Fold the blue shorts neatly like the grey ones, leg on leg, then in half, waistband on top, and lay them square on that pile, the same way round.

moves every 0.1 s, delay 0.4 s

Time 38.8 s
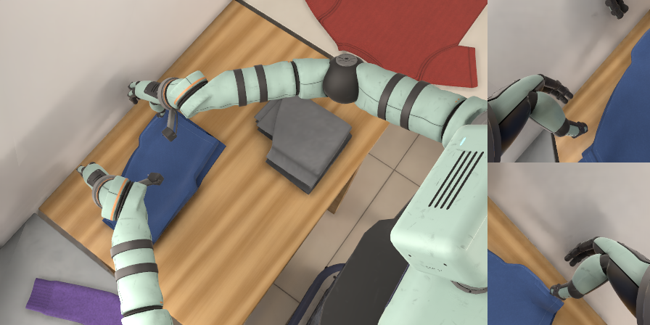C568 R451776396486599510416483551047t512510605i518570605m503569605e552733387 L430777351490599509571514431047t512491604i518431605m503431605e473734259

R507492495500487499500m500501500 L503493498499513500500
R507492494500486498500t500498500m500502500 L503493497499514500500i500499500
R508493494500485498500i500501500e504493507 L504493497499515500500
R509493492500485498500i500501500 L504493496498515500500t500502500i500498500m500499500
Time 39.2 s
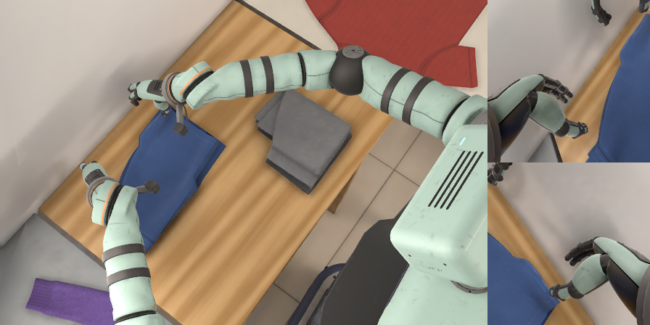C568 R453774394487599508408485537050t512508605i518570605m503571605e554732390 L430775350491599508561512421049t512492604i518429605m503430605e472733257

R510492492500485498500 L505493496498516499500
R510492491500484498500t501499500i500501500m500501500 L505493496498516499500m500498500
R511494490500483498500i500501500 L505493495499516500500
R511494490500483497500t500498500i500502500m500502500 L505494495499517500500t500501500i500499500
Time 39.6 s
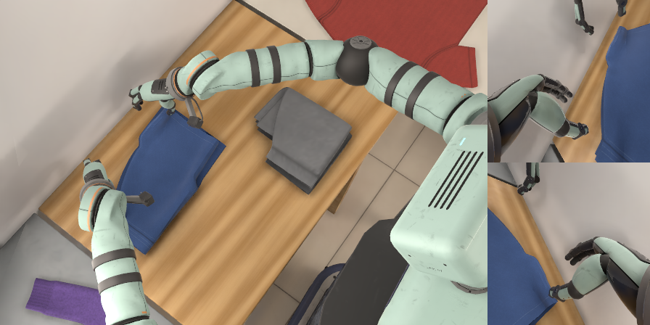C568 R456771392488599506402487516053t512507605i518572605m503572605e557730394 L432773349493599508542510410052t512493604i518429605m503428605e471731256

R511494489500484497500m500501500 L506494495498517500500
R512494488500484498500m500501500 L506494495498516500500t500502500i500498500m500499500
R513495487500483498500t500499500i500501500m500501500 L506495494498516499500
R513496487500483498500t500499500i500501500 L507495494498517499500m500498500
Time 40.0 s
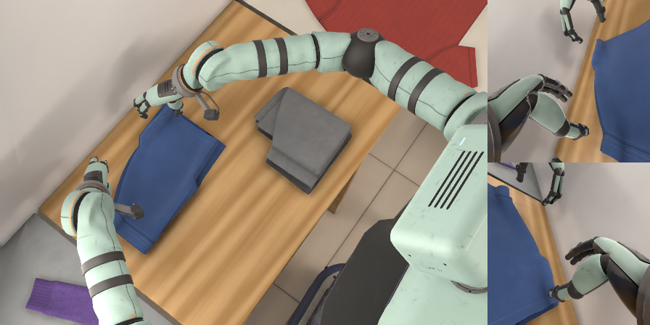C568 R460769388490599503401490491054t513506605i518573605m503573605e561728397 L433771347495600507518508402055t512494604i518427605m503427605e470729255

R513496487500484497500m500501500 L507494494498516500500
R513496486500485497500t500498500i500501500m500502500 L507495494498515500500t500501500i500499500
R513496486500486498500i500501500 L507496494498515500500m500499500
R513497486500486498500i500502500 L507496494498514500500t500502500i500498500m500499500
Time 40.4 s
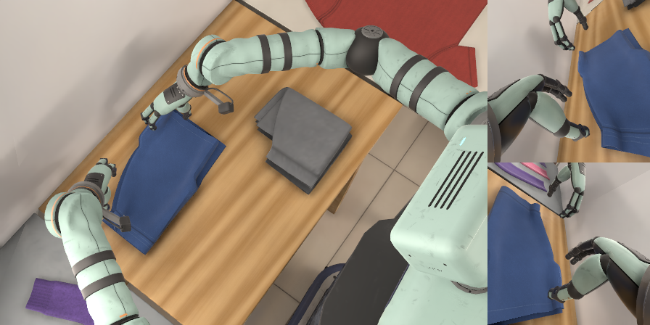C568 R466767382492600502407494463057t513504605i518575605m503574605e563728399 L436769345498600505488505401058t512496604i518425605m503425605e470729258

R513498487500486498500 L506496494498513500500
R512498487500487498500t500499500m500501500 L506496494499512500500m500499500
R511498488500489498500 L507496494499511500500m500499500
R511498488500490498500t500498500i500501500m500501500 L506497494498511499500t500501500i500499500m500499500
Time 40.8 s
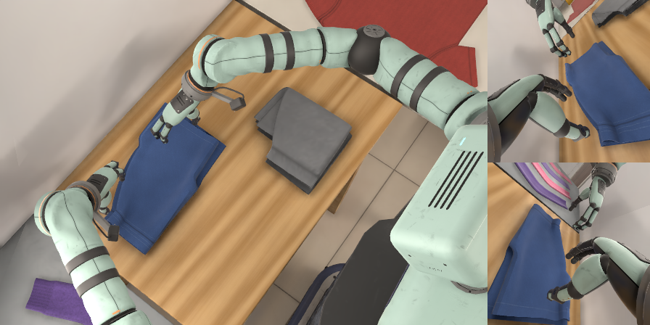C568 R470766376495600501416496445060t513503605i518575605m503576605e563728399 L438768343499600503468503405059t512497604i518425605m503424605e471728260

R510499489500490498500m500501500 L505498495499510499500m500499500
R509499491500491499500 L505497496499508500500
R508499492500493499500 L505497496499506500500
R506499493500495499500 L505498496499505500500
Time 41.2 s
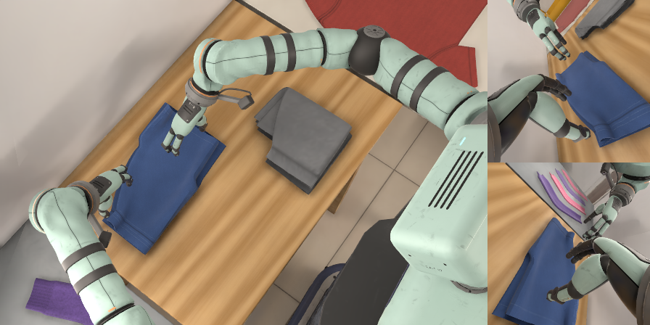C568 R476766370498600500429499429062t513502605i518577605m503577605e563729399 L440767340500600501449501414062t512498604i518423605m503423605e471726263

R504498495500497499500 L503498497499504500500
R503498497500498500500
R502499499500499500500 L502498499500501500500
hold
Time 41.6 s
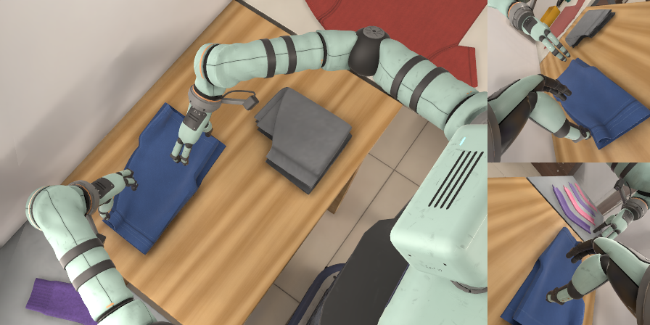C568 R479766367499600500438500422064t513501605i518577605m503578605e563729399 L442767338500600500441500420063t512499604i518423605m503423605e471726264

hold
R502498499
hold
hold
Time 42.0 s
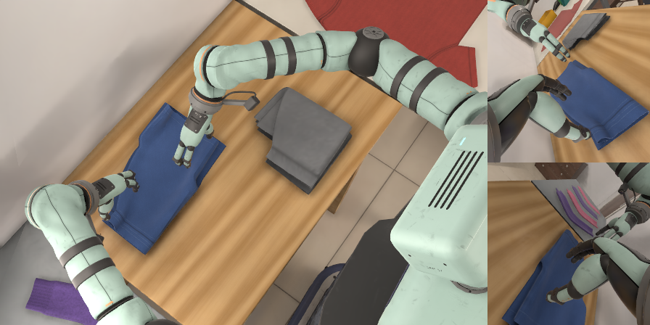C568 R479766366500600500439500420064t513501605i518577605m503578605e563729399 L442766338500600500439500421063t512499604i518423605m503423605e471725265

hold
R500498498 B500499500
R500498496 B501498500
R501499496 B502496500
R500499495 B502494500
R500499493 B503493500
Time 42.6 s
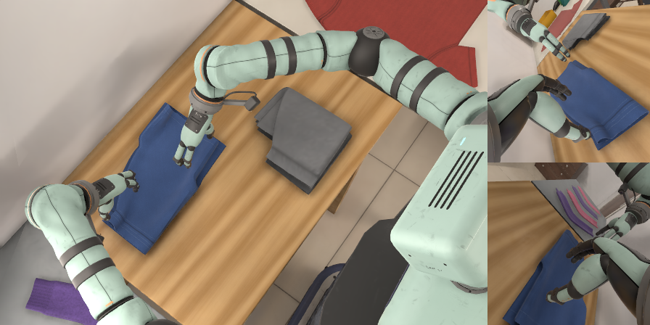C568 R479766366500600500439500421064t513501605i518577605m503578605e563729399 L442766338500600500439500421063t512499604i518423605m503423605e471725265

R501498491 B504492500
R500498490 B504490500
R499498488 B505489500
R499498487 B505488500
